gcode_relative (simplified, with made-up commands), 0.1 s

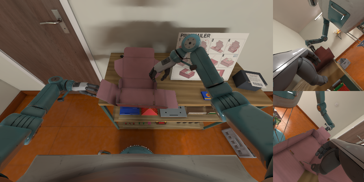R 517 -125 889, 0 0 -100, -7 100 0, 30, tips 15 24 124, 21 69 125, 4 69 125. L 475 248 798, -2 -67 -74, 2 74 -67, 50, tips 15 -14 124, 21 -79 126, 4 -80 125. Base. Head 0 56. Camera 159 0 1299, 56 0 -83, 0 -100 0

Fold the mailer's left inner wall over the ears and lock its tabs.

T1 G91 G1 X-0.5 Y0.5 Z-7.4 A0.0 B0.0 C-0.7 S30.3
T2 G91 G1 X0.0 Y0.0 Z0.0 A0.0 B0.0 C0.0 S49.8
